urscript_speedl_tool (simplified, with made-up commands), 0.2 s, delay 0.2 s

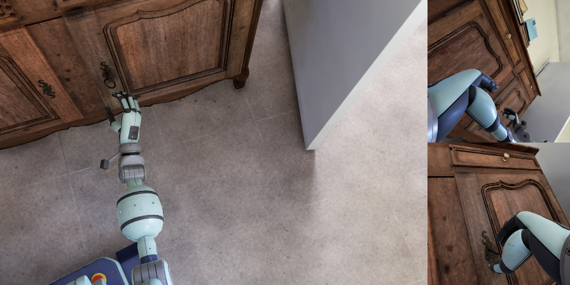R -256 1208 524, -58 27 77, 52 -60 60, 37, tips 15 20 124, 21 73 125, 4 72 125, -12 73 122. L -569 1214 124, 92 -14 35, 38 39 -84, 96, tips 15 12 123, 21 -106 124, 4 -106 125, -13 -107 122. Camera 1629, 3 95 32, 100 -4 0

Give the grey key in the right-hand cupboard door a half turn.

right: speedl(in_tool([-0.005, 0.041, 0.086, -0.01, -0.04, -0.12]), a=5)
right: rq_move(177)
right: set_thumb([0.000, -0.009, 0.000])
right: set_index([0.000, 0.009, 0.000])
right: set_middle([0.000, 0.006, 0.000])
right: set_ring([0.000, 0.006, 0.000])
left: speedl(in_tool([0.000, 0.000, 0.000, 0.00, 0.00, 0.00]), a=5)
left: rq_move(0)
left: set_thumb([0.000, 0.000, 0.000])
left: set_index([0.000, 0.000, 0.000])
left: set_middle([0.000, 0.000, 0.000])
left: set_ring([0.000, 0.000, 0.000])
